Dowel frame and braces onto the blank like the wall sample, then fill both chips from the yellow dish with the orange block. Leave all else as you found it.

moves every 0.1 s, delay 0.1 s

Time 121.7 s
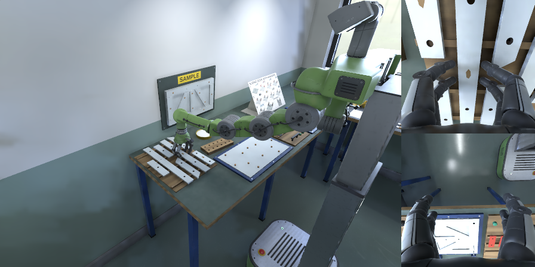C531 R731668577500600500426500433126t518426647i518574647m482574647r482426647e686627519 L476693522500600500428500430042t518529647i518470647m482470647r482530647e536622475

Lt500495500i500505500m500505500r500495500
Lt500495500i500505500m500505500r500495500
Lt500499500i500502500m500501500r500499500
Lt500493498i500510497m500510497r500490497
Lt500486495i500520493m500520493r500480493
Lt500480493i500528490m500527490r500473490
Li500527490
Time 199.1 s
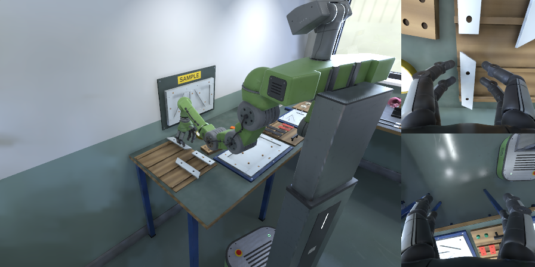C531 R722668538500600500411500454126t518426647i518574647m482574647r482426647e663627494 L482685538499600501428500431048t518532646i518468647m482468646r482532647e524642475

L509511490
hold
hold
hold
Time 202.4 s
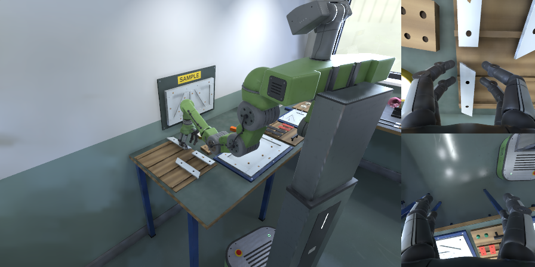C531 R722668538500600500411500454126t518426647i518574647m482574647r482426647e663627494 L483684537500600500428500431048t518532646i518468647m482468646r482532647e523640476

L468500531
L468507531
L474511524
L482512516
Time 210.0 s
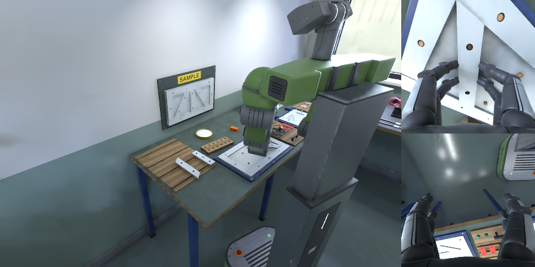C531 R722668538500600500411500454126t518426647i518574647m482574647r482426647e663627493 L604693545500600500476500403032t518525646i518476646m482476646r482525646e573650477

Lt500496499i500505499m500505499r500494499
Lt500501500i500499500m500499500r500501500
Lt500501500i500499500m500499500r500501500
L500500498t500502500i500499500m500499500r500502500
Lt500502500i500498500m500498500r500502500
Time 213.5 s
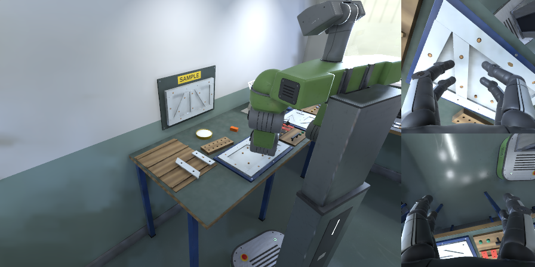C531 R730668531500600500411500454126t518426647i518574647m482574647r482426647e671627485 L612679537500600500475500403049t518532646i518467646m482467646r482533647e582644472

hold
hold
hold
L497500499
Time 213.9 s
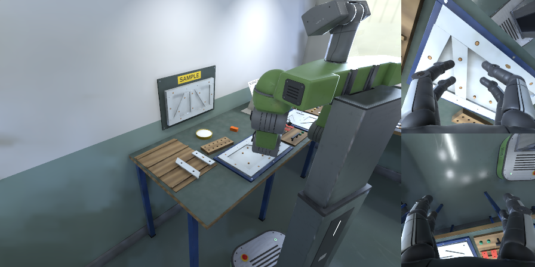C531 R730668530500600500411500454126t518426647i518574647m482574647r482426647e671627485 L612679537500600500475500403049t518532646i518467646m482467646r482533647e583644471

L488499495500501500500
L476500491500503500500
L462501488500505500500
L452501486500506500500
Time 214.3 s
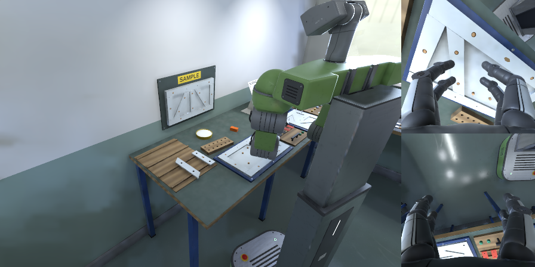C531 R730668530500600500411500454126t518426647i518574647m482574647r482426647e671627485 L603679535500600500471500404049t518532646i518467646m482467646r482533647e577645467

L446501485500506500500
L445502484500507501500
L446502484500507501500
L446502485499506501500
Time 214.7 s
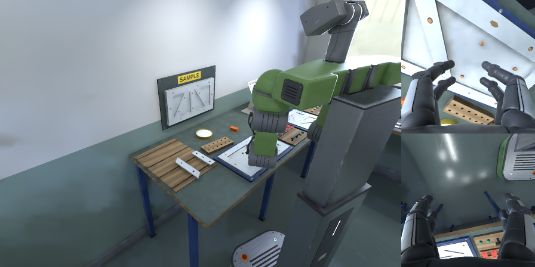C531 R730668530500600500411500454126t518426647i518574647m482574647r482426647e671627485 L581680529501600500462501407049t518532646i518467646m482467646r482533647e567646458

L446502485499506501500
L445502485500507501500
L445502484500507501500
L445502484500507501500
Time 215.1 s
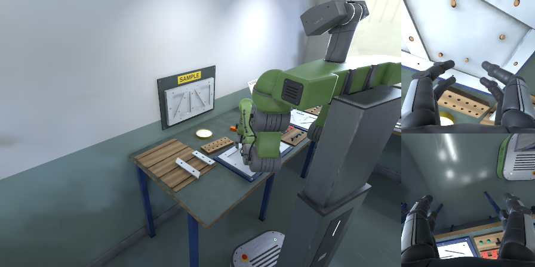C531 R730668530500600500411500454126t518426647i518574647m482574647r482426647e671627485 L559681523501600500454501411049t518532646i518467646m482467646r482533647e560646451

L445502484499506501500
L446501484499506501500
L446501483500507501500
L446501481500507501500
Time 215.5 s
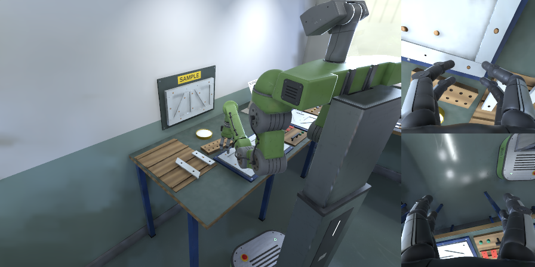C531 R730668530500600500411500454126t518426647i518574647m482574647r482426647e672627485 L537681517501600500445500416049t518532646i518467646m482467646r482533647e554645447

L447501478500506501500
L448501477500506501500
L449501475500507501500
L450501474499507501500
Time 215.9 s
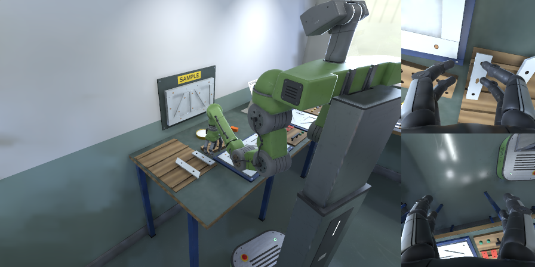C531 R730668530500600500411500454126t518426647i518574647m482574647r482426647e672627486 L515682509501600500438501422049t518532646i518467646m482467646r482533647e549644444

L451501472499506501500
L451502472500506501500
L452505472500506500500
L455508474500506500500
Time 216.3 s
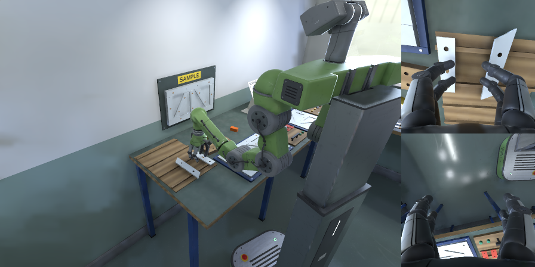C531 R730668530500600500411500454126t518426647i518574647m482574647r482426647e672627486 L495683498501600500431501428049t518532646i518467646m482467646r482533647e543643443

L464512478
L475514484
L487509491
L496503497
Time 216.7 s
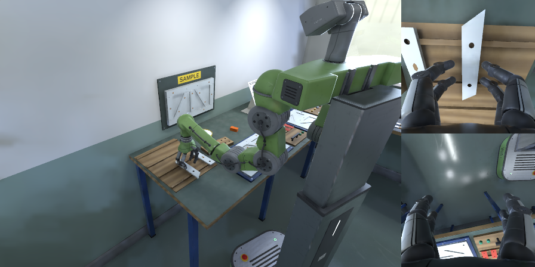C531 R730668530500600500411500454126t518426647i518574647m482574647r482426647e672627485 L483688491501600500429501430049t518532646i518467646m482467646r482533647e539645442

Le506477496
L501499500500500501500
L500500499
L500505499
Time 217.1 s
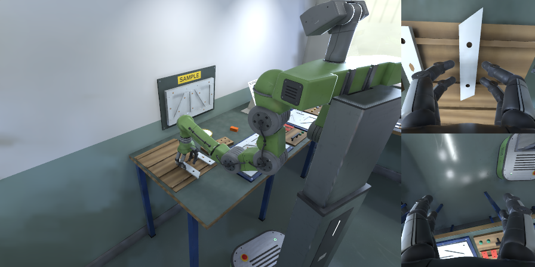C531 R730668530500600500411500454126t518426647i518574647m482574647r482426647e672627485 L483688491500600500429500430049t518532646i518467646m482467646r482533647e539645442

L501510499500501501500
L501512499
L501511499
L500507498
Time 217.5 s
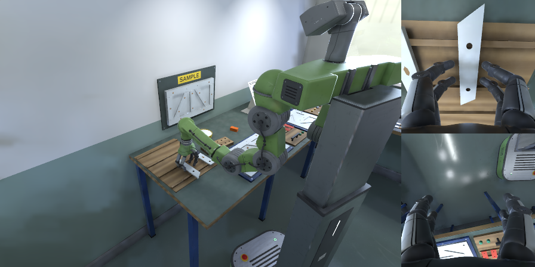C531 R730668530500600500411500454126t518426647i518574647m482574647r482426647e671627485 L484693491500600500428499431049t518532646i518467646m482467646r482533647e540647442

hold
L500500499
hold
Lt500498500i500503500m500502500r500497500
Lt500496500i500505500m500504500r500495500
Lt500496500m500505500r500495500
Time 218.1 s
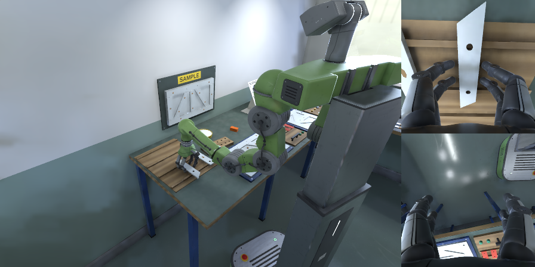C531 R730668530500600500411500454126t518426647i518574647m482574647r482426647e671627485 L484693491499600500428499431047t518531646i518468646m482468646r482531647e540648441

Lt500496500i500505500m500504500r500495500
Lt500496500i500505500m500504500r500495500
Lt500496500i500505500m500504500r500495500
Lt500496500i500501500m500504500r500495500
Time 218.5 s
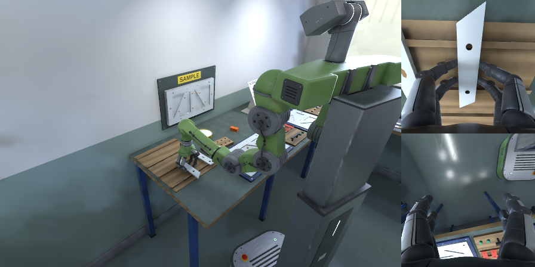C531 R730668530500600500411500454126t518426647i518574647m482574647r482426647e672627485 L484693491499600500428499431036t518526646i518474647m482473646r482526647e540648441

Lt500498500i500505499r500495499
Lt500491497i500516495m500514496r500485495
Lt500484494i500525490m500524491r500476490
L500498499t500482494i500527490m500527490r500473489
L500488499m500526490
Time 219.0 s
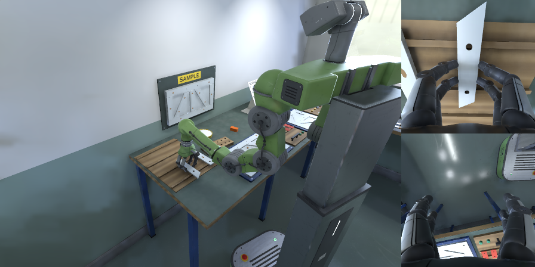C531 R730668530500600500411500454126t518426647i518574647m482574647r482426647e672627486 L484694491499600500428499431033t518524646i518475646m482475646r482524646e540647441

L502479500500501500500
L513474508500504500500
L527477518500508500500
L538485526500510500500
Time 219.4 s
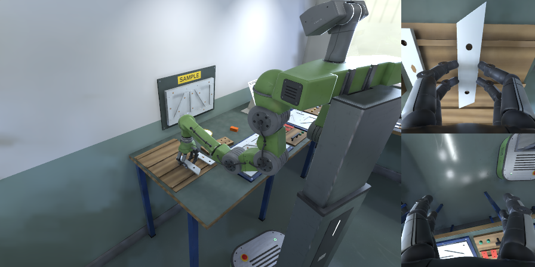C531 R730668530500600500411500454126t518426647i518574647m482574647r482426647e671627485 L487685494499600500425499433032t518524646i518476646m482475646r482524646e541644442

L543493530500510499500
L546497530500510499500
Re500501500 L548498527500511499500e515495504
L550499521500511499500
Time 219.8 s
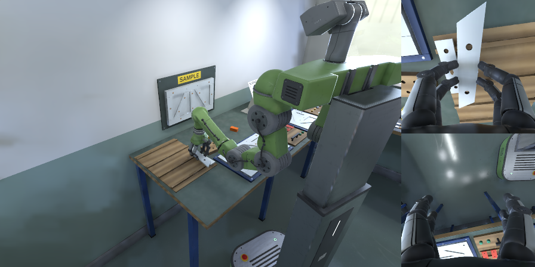C531 R730668530500600500411500454126t518426647i518574647m482574647r482426647e672628486 L505682506499600500416499445032t518524646i518476646m482475646r482524646e547642445

L552499517500510499500
L554500512501510499500
L554499508501511499500
L555499504500511499500
